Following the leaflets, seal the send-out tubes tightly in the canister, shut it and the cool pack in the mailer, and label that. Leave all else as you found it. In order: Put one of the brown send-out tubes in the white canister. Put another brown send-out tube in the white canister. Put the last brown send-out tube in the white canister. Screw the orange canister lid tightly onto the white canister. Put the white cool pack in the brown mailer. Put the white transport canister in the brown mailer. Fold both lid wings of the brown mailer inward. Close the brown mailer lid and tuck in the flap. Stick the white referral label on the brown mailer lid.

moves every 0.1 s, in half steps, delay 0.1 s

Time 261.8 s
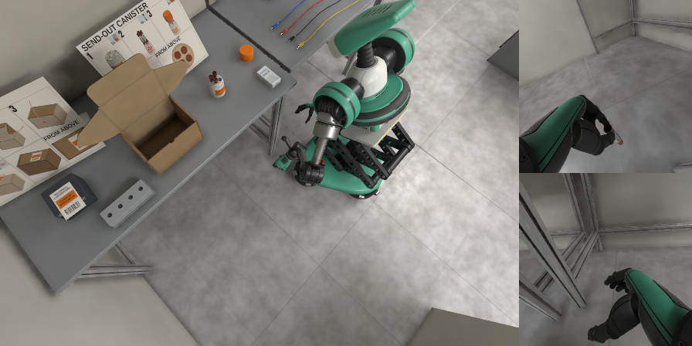C571 R583897487450575457441507580085t515497624i521596626m504597626r488597622l472597606e681806465 L535890400482596523571497571004t517466624i515439625m507455563r490457556l478458551e565785344

B470554501
B469555500
B469556500
B468557500
B468558500
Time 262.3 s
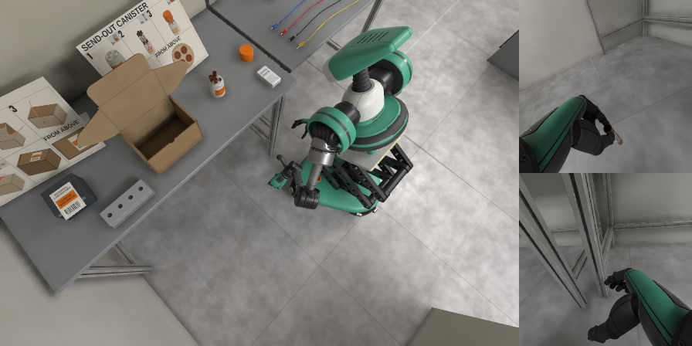C571 R575897457450575457441507580085t515497624i521596626m504597626r488597622l472597606e673806434 L527890369482596523570497571004t516466624i516439625m507455563r490457556l478458551e557785314

B468557500
B469555501
B470553501
B472551500
B473549500
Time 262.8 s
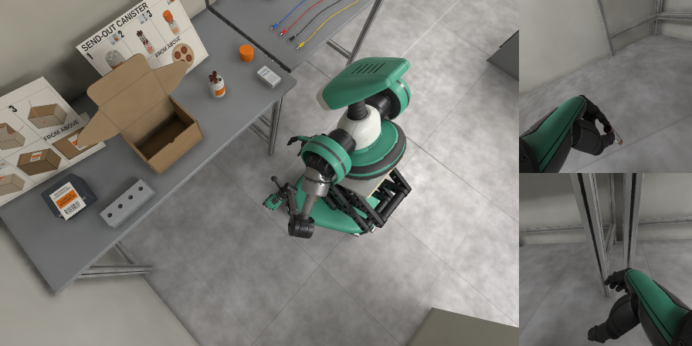C571 R568897429450575457440507580085t515497624i521596626m504597626r488597622l472597606e666806410 L520890341482596523570497571004t516466624i516439625m507455563r490457556l478458551e551785289

B475545500
B477541500
Lt500480492 B480537500
B482533500
B484528500
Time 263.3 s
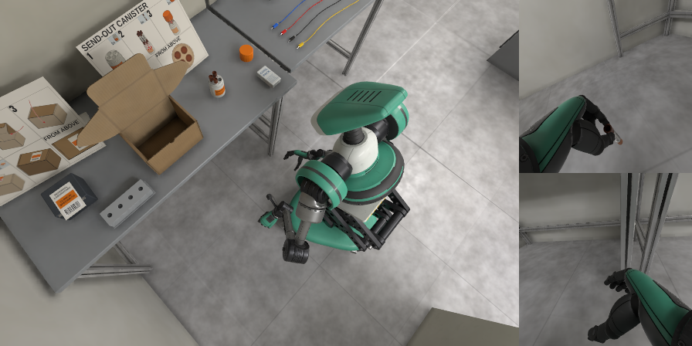C571 R561897403450575457441507580085t515497624i521596626m504597626r488597622l472597606e659806382 L512890315482596523570497571004t515466624i516439625m507455563r490457556l478458551e543785261

B487522500
L502498499 B491517500
B494511500
Lt503479492i504523490
hold
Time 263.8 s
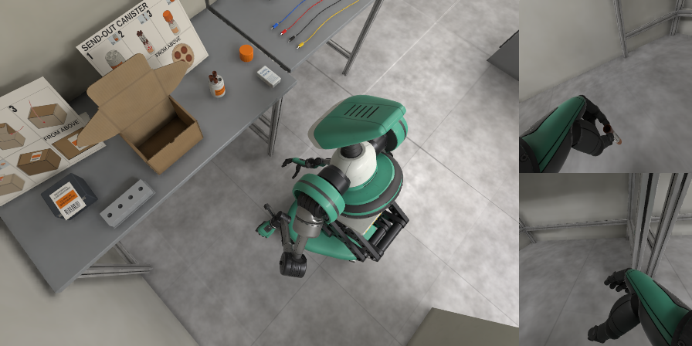C571 R558897393451575457441507580085t515497624i521596626m504597626r488597622l472597606e657806373 L510891305482596523570496571004t514466624i516440625m507455563r490457556l478458551e541785252

hold
hold
Lt504478492
hold
hold
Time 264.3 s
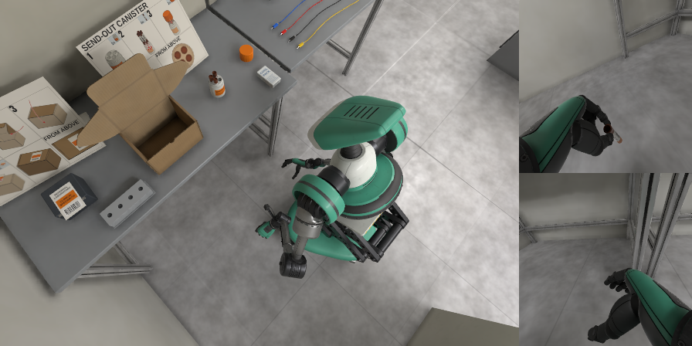C571 R558897393450575457440507580085t515497624i521596626m504597626r488597622l472597606e657806373 L510890305482596523570497571003t514466624i518440625m507455563r490457556l478458551e541785253

R500498500 L500498500
R498492501e501494504 L498494501t506478492i502523490
R498484501e502488508 L498486501e514490498
R497476503e502478514 L499478502501500502500e522484498
R498472501501500502500e502470514 L501472502e524478498
R498464501e500462516 L497464503e520470499
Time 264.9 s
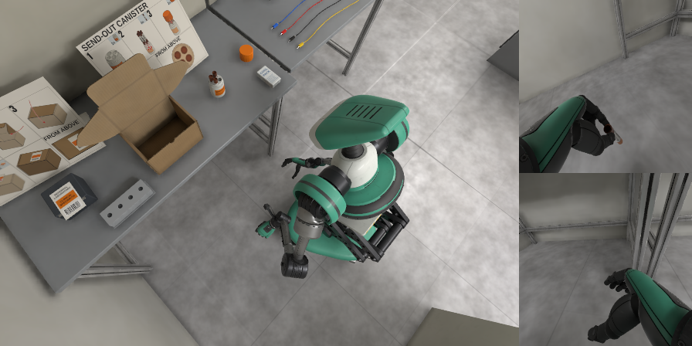C571 R558895393450575457441507580085t515497624i521596626m504597626r488597622l472597606e657804374 L510888305481596523570497571004t517467624i516440625m507455563r490457556l478458551e543783252

R500458500e501454518 L498458501t501477491i504522491e522462498
R500452500e500448516 L500452500e524456498
R498446501e500446506 L500446500500500500500e524454496
R498440499e499446490 L500442500e521452494
R499446498e499446496 L500446500e519454495
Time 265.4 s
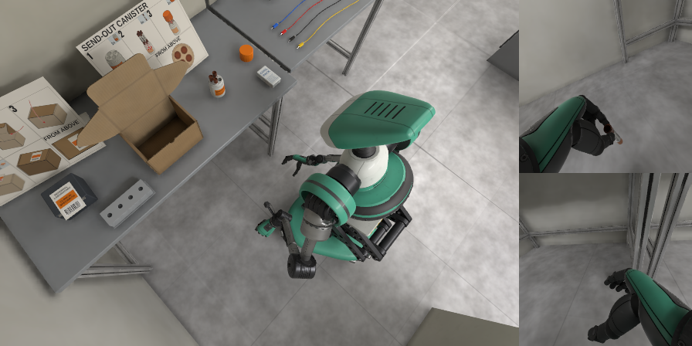C571 R557882394449575457441506580085t515497624i521596626m504597626r488597622l472597606e657790377 L509875306481595523570497571004t516466624i516440625m507455563r490457556l478458551e550771251

R501454498e499446513 L500454500e518456499
R502458499e499448525 L500458500e519460503
R500456500e498448523 L500456500e517458502
R500454500e497448519 L500454500e516458500
R501454498e496448516 L502454499500500500500e515458500
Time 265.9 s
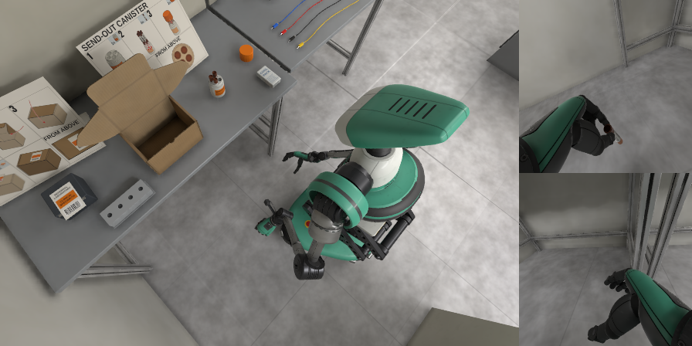C571 R557870394449575457441506580085t515497624i521596626m504597626r488597622l472597606e657776381 L509863306481595523570497571004t516466624i516440625m507455563r490457556l478458551e554761252

R502458499e494446522 L500456500e515458502
R500456500e494444522 L502456499e515458502
R502454499e494444516 L502454499e515456500
R502454499e494444516 L501454498e515456500
R502454499502498499500e493446512 L499454498e515456500
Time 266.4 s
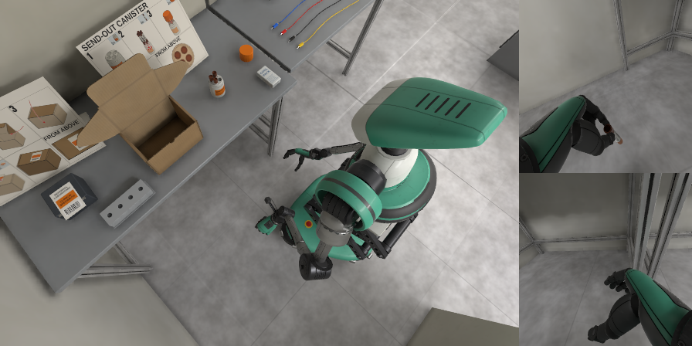C571 R557858394449575457441506580085t515497624i521596626m504597626r488597622l472597606e656763386 L509852306481595523571497571004t516466624i516440625m507455563r490457556l478458551e558750252

R500456500e491446511 L500456500t501478492e513458501
R500456500e491446511 L500456500e513458503
R502458499e489446511 L500456500e513458503
R502454499e493446506 L500454500e513458501
R502456499e493448504 L500454500e511458501
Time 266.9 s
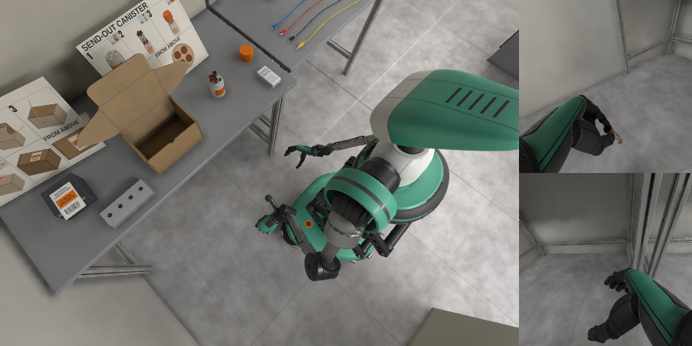C571 R557847394449575458440505580085t515497624i521596626m504597626r488597622l472597606e654749388 L509841306481595523570497571004t516467624i516440625m507455563r490457556l478458551e561739252

R502458499e492450502 L502456499e511458501
R499458498e490450503 L502458499e511460501
R500458500499500498500e490450501 L502458499e511460501
R500454500e494450500 L500454500e513458501
R501456498e494448500 L502456499e513458501
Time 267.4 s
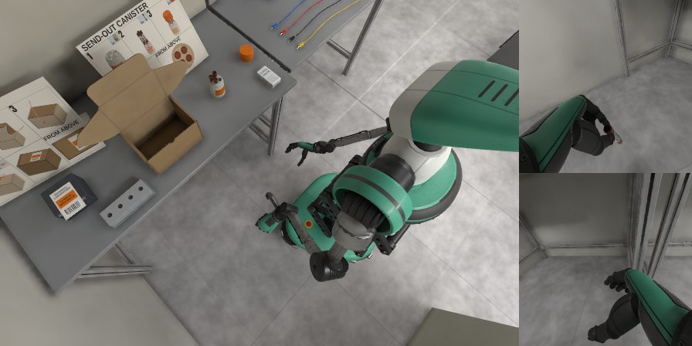C571 R557837394450575458440505580085t515497624i521596626m504597626r488597622l472597606e652739389 L509831306481595523570497571004t516467624i516440625m507455563r490457556l478458551e563731253

R501454498e495450497 L501454498e510458499
R500458500e491450498 L499456498e509458502
R500456500e493450498 L500454500e511458501
R500454500e493450498 L500456500e511458501
R502454499e495450497 L502454499e511458501
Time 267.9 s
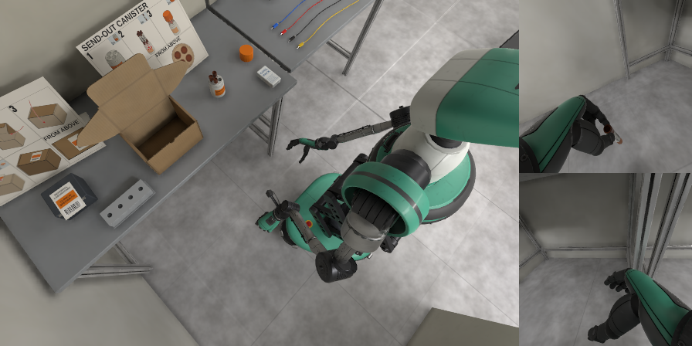C571 R557825393450575457441506580085t515497624i521596626m504597626r488597622l472597606e650724388 L509818306481595523570497571004t516467624i516440625m507455563r490457556l478458551e566718253

R502456499e493450498 L502456499e509458502
R500458500e491450498 L502458499499500498500e509458504
R499456498e493452498 L500456500e511458503
R502456499e495452497 L501456498e511458503
R501456498e495452495 L501456498e511458503
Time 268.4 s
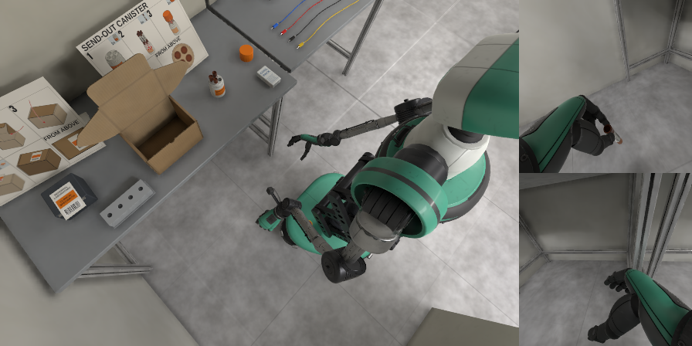C571 R558815393450575458441506580085t515497624i521596626m504597626r488597622l472597606e649714388 L510809306482596523570496571004t516467624i516440625m507455563r490457556l478458551e568710253

R502456499498500499500e493452496 L499456498e509458504
R499456498e493450496 L500456500e510458506
R500456500e493450496 L500456500e512458505
R500458500e489450497 L502458499e512458507
R502464499e480450495 L502462499e511460509
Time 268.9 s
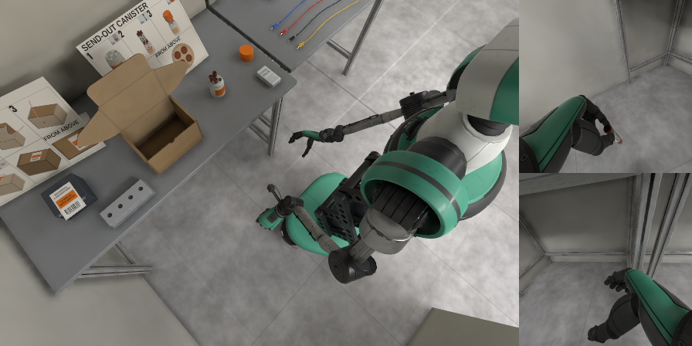C571 R558804393450575457441507580085t515497624i521596626m504597626r488597622l472597606e647702386 L510798305482596523570496571004t516467624i516440625m507455563r490457556l478458551e571699254

R500470500e476454494 L502470499e509464512
R499478498e484468494 L500476500e511474509
R500486500e495482495 L500484500e510486508
R500492500e501494498 Le511496503
L500496500
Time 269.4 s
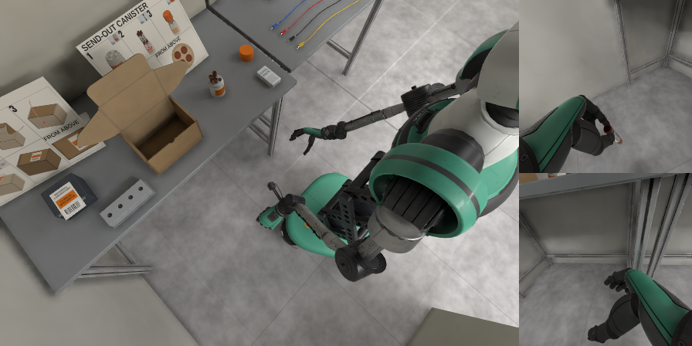C571 R558797393450575457441507580085t515497624i521596626m504597626r488597622l472597606e643692385 L510791305482596523570496571004t516467624i516440625m507455563r490457556l478458551e574691257

hold
R500500500
hold
hold
R497482495499498498500 L500496500506506500500
R493462489499498496500 L500494500515512500500t501479492i504521491
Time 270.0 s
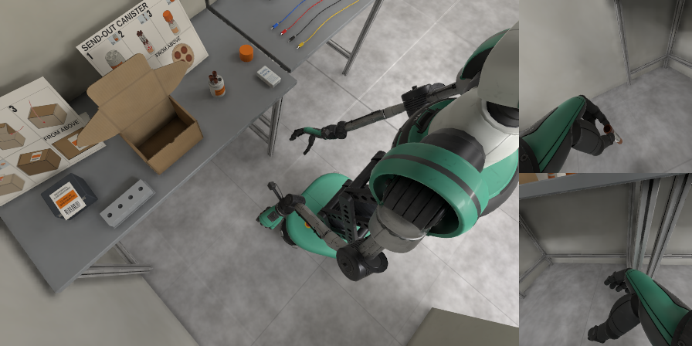C571 R558797393450575457441507580085t515497624i521596626m504597626r488597622l472597606e644692385 L510791305482596523570496571004t516467624i516440625m507455563r490457556l478458551e574692256

R491440488498496494500 L500492500519516501500
R491428490498496492500e569518442 L499492502519514501500
R490418492500496492500e556514437 L498492501519516501500t504478492i500522490
R487398489499496490500e546510442 L497490503528522503500t507477491i499523489
R483376484497494488500e544504463 L497488505539530506500t508477491
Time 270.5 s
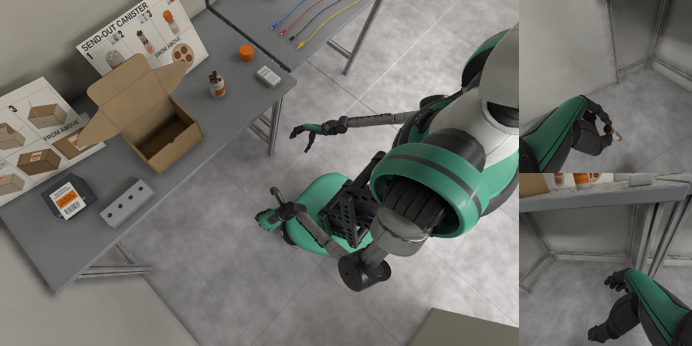C571 R556781389457578454438512578085t515497624i521596626m504597626r488597622l472597606e661696373 L510789306485590540579487559002t511465624i522441625m507455563r490457556l478458551e573687247

R482360478497494488500e537500482 L498484507544536511500t509477491i498523489
R483360474497494490500e525496500 L496480509545536515500t510477491
R484376471e516496504 L497480511539532514500
R486394473e509496512 L502486506530528513500e611538580
R486408473497500503500e505500505 L506492500528524511500e593540599
